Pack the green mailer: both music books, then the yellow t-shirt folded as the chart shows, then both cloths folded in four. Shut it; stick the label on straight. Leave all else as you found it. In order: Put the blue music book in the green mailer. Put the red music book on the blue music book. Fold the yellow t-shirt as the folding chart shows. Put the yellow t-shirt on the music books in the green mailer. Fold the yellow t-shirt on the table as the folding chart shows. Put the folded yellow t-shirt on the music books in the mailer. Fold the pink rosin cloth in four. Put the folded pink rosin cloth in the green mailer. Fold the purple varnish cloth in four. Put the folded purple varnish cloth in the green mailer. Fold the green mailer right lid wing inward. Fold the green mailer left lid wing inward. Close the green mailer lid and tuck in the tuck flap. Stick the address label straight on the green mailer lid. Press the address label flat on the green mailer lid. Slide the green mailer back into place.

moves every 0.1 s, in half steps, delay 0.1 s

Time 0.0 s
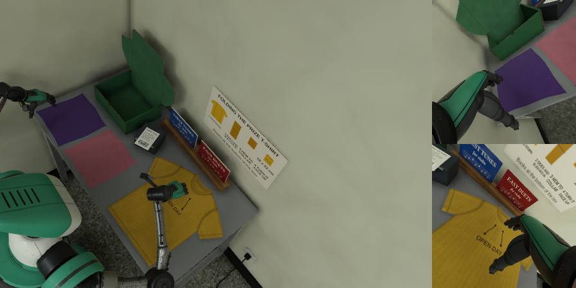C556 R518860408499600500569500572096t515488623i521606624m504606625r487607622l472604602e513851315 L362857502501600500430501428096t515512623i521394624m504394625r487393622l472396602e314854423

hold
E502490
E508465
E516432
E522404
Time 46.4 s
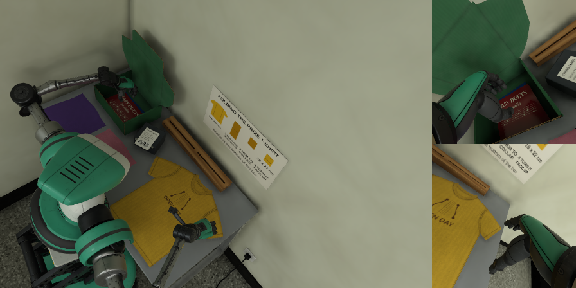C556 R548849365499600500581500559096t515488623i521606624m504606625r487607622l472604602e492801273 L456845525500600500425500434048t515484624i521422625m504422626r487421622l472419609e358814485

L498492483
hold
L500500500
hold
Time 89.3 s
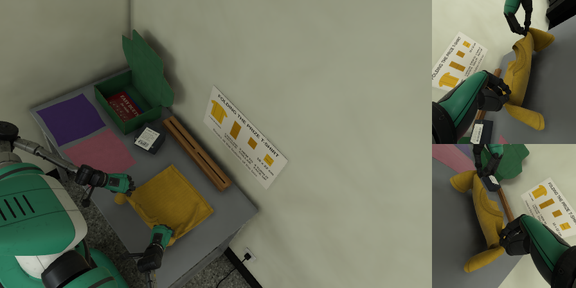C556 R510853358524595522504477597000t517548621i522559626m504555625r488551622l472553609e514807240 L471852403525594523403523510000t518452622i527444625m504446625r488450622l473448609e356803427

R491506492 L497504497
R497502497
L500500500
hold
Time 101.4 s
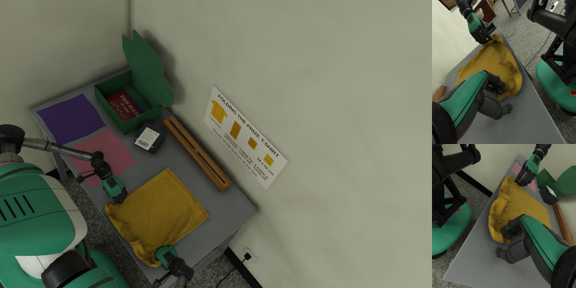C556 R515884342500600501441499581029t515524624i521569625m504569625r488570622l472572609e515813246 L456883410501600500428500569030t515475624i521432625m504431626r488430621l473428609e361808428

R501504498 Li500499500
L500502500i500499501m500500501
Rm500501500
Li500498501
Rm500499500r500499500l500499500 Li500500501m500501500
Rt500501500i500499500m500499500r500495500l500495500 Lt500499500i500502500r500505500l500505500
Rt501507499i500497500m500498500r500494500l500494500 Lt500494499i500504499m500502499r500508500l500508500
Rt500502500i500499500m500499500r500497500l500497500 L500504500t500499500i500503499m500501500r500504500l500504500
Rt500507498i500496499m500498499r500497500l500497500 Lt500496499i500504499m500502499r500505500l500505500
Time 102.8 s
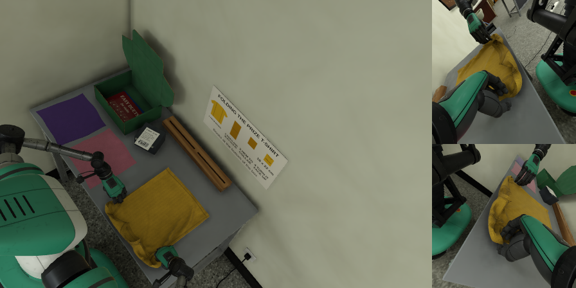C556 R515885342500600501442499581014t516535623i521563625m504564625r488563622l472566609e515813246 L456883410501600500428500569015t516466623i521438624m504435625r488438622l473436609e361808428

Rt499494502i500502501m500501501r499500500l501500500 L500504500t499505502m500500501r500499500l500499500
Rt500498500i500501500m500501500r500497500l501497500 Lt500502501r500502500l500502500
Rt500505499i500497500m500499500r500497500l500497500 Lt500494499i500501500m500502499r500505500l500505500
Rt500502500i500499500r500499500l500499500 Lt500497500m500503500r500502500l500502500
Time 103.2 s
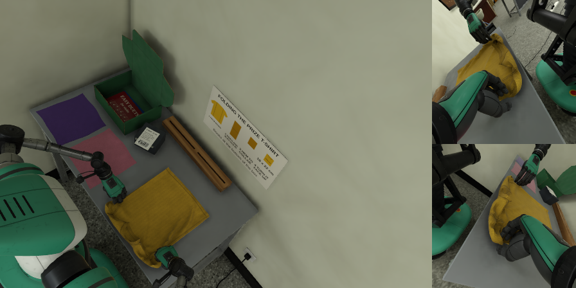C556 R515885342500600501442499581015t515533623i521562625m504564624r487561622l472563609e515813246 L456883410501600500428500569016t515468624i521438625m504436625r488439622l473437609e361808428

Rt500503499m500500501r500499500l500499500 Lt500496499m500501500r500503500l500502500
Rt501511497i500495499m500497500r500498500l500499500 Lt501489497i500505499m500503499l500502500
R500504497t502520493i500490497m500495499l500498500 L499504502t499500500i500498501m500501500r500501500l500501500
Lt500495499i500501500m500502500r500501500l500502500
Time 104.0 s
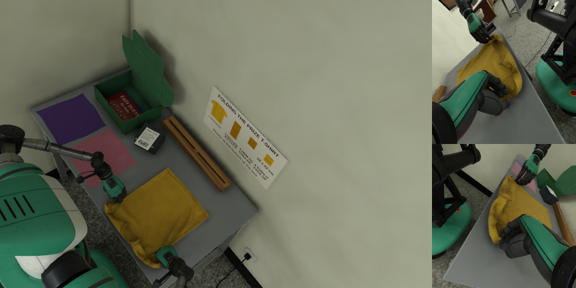C556 R515885342500600501442499581000t516545621i521558624m504558623r487557622l472559609e515813246 L456884410501600500428500569009t515463623i521440624m504439625r487442622l473440609e361808428

Rt501508497r500499500 Lt501495499i500502500m500502500r500502500l500502500
Rt501507497 Lt501489496i500505498m500503499r500501500l500501500
R501504498t501506498i500493498m500499500r500498500l500499500 Lt502481493i500508497m500505498
Rt501504499i500494499 Lt501486495i500506498
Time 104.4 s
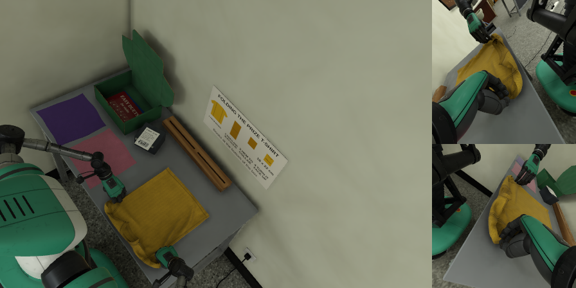C556 R515885342500600501442499581000t516544621i521558624m504557623r487556622l472558609e515813246 L456884410501600500428500569000t516454620i521444623m504443623r488443622l473441609e361808427

Rt501503500i500495499m500500501l500499500 Lt501493498i500504499m500502500
Rt500502500i500496499l500499500 Lt499513505i500497502m500497503r500498500l500497500
Rt500501500r500499500l500499500 Lt500508503i500497501m500497502r500501500l500501500
Rt501505498i500494498m500499500l500498500 Lt500500501i500501500m500499500r500502500l500502500
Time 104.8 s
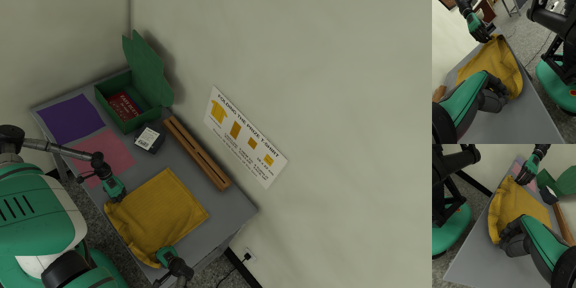C556 R515885342500600501442499581000t516543622i521558625m504557624r487555622l472557609e515813246 L455884410501600500428500569002t515460623i521443624m504443625r488443622l473440609e361808427

Rr500499500 Lt500503501i500501501m500501500r500501500l500502500
Rt502514494i499489496m500496499 Lt500499501i500500501m500503501r500505500l500505500
Rt503524488i499484494m500494498 Lt499500501i500501501r500505500l500505500
Rt503524487i499484493m500494497r500499500 Li500502501m500503501r500505500l500505500
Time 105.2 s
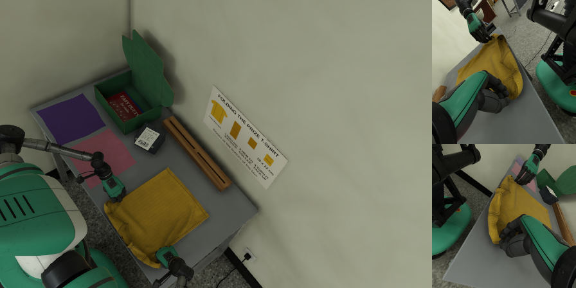C556 R516885342500600501442499581000t516545622i521557625m504554623r487554622l472555609e515813246 L456884409501600500428501569000t515459624i521445624m504445625r487447622l473445609e361808428

Rt503524487i499483493 Lt500496500m500505500r500506500l500505500
Rt504522488i498483493m501497499r500498500l500499500 Li500503500m500505500l500504500
L499506502t500496500i500505500m500505500
Ri497483493 Lt500495500m500505500
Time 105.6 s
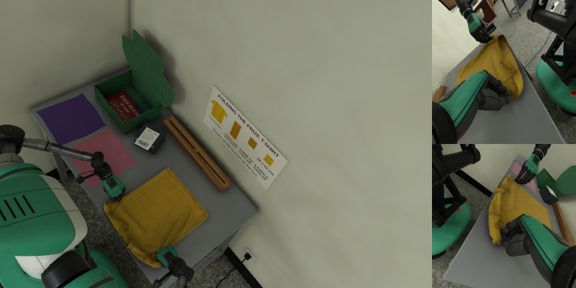C556 R516885342500600501442499581000t515550620i523557625m504552623r487552622l472554609e515813246 L456883409501600500428501569000t515458625i521447626m504450626r487453622l473450609e361808428

Ri497482493m500496499l500499500 Li500506499
Lt501493497m500503498
Rt504520489m500496498 Lt502479493i499512496m501506497
R498506499r500499500l500499500 Lt504468486i498518492m501509495
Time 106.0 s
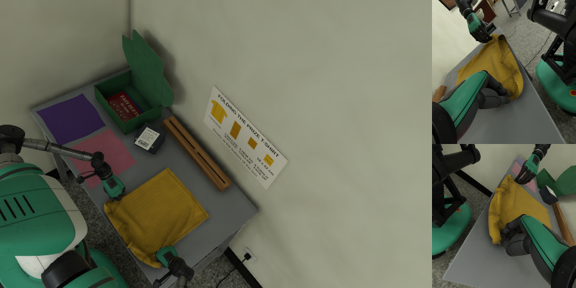C556 R516885342500600501442499581000t515550620i523556625m504551623r487552622l472553609e515813246 L456884409501600500428501569000t514456625i521449626m504452626r487453622l473451609e361808428

Rt504521489i496482492 Lt505462481i497521490m501511494
hold
hold
hold
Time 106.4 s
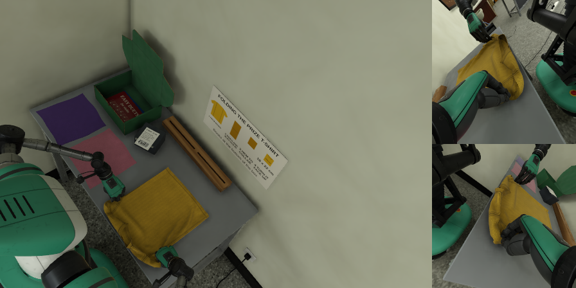C556 R515885342500600501442499581000t512550620i519557625m504552623r487551622l472553609e515813246 L456884410501600500428501569000t516454625i523449626m507453626r487453622l473451609e361808428

Rm501495498
Ri501480492
hold
hold
Rm500494497r500499500
hold
Rl500499500
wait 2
R500502500497500497500 L499502502
R500498500 L500496500503500503500
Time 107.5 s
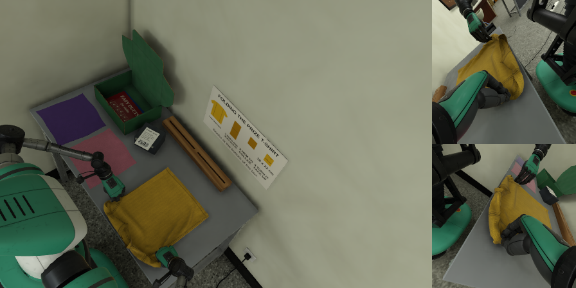C556 R515884342500600500441500581000t513550620i519557626m503552623r487550622l472552609e515813246 L456883410501600500428500569000t516454625i523449626m507453626r487453622l473451609e361808428

R500492500494500498500 L500490500505500504500
R500486500494500498500 L501484498505500504500
R499480502495500496500 L501480498503500505500
R497480500495500496500 L501480498503500505500
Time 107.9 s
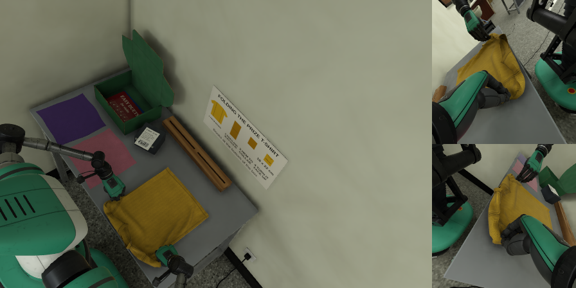C556 R515882342502600497441504581000t513550620i519557626m503552623r487550622l472552609e516812246 L456881410497600503428496569000t516454625i523448626m507453626r487453622l473451609e362807428

R499480502495500496500 L501480498505500504500
R499482502495500496500 L503480497505500504500
R499486502 L501484498
R497490500496500499500 L501490498502500501500
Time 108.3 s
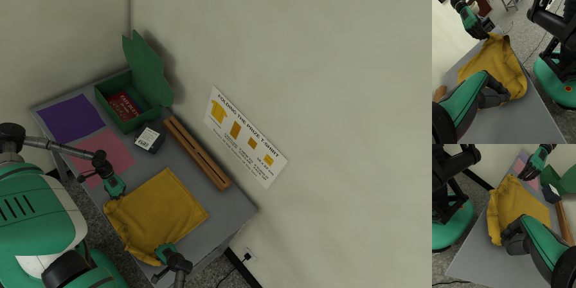C556 R515878342505600494442508581000t513550620i519557626m503552623r487550622l472552609e516811247 L456877409495600506428492569000t516454625i523448626m507453626r487453622l473451609e362806429

L500494500502500501500t498502500i498501500m496497500r500496500l500498500
R500498500500500500500 Lt498504499i499500500m496496500l500496500
Lt498504499m496496500
R500500500
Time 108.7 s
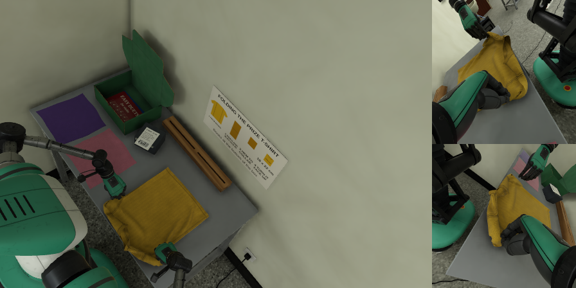C556 R515878342505600493442509581000t513550620i519557626m503552623r487550622l472552609e517811247 L456876409494600506428491569000t514457624i522448626m504450626r487450622l473448609e362806429

Lt500498498i500502499m499500500
Lt501492497i499505498m500502499
Lt503478491i499512495m501506497
R499500502 Lt502485495i499508497m501504498
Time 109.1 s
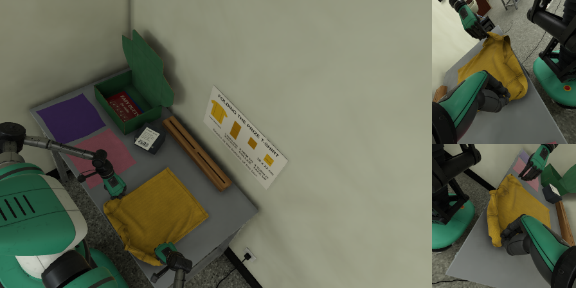C556 R515878342505600493442509581000t513550620i519557626m503552623r487550622l472552609e517811247 L456876409494600506428491569000t513455623i523449626m503449625r487449622l473447609e362806429

Lt501496499i499502499m501501499
Lt501502500i498500500m501501500
hold
hold
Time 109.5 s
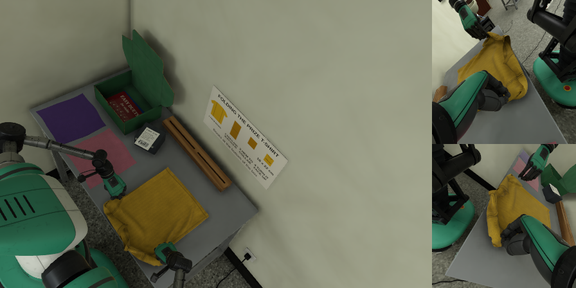C556 R515878342505600493442509581000t513550620i519557626m503552623r487550622l472552609e517811247 L456876409494600506428491569000t513455623i522448626m503449626r487449622l473447609e362806429

Lt501500500i500501500m500501500r500499500
L501500498498500499500t501503501i500499500m500498500r500498500l500498500
Lt500511501i501492500m500493499r500493500l500494500
L501500498497500497500t500507501i501495501m500496500r500496500l500496500
Lt500509500i500490500m500492500r500492500l500494500
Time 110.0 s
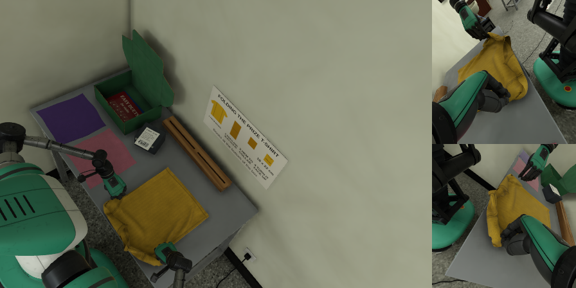C556 R515878342505600493442509581000t513550620i519557626m503552623r487550622l472552609e517811247 L456876409495600505428492569001t514461623i523446626m503445625r487445622l473443609e362806429

L501500498497500497500t501503500i499497499m500497500r500497500
L501500498497500497500t501507501i499493499m500492500r500492500l500493500
L501500498497500497500t501502501i499498500m500498500r500497500l500496500
L500500497498500496500t500507500i499493500m500493500r500493500l500492500
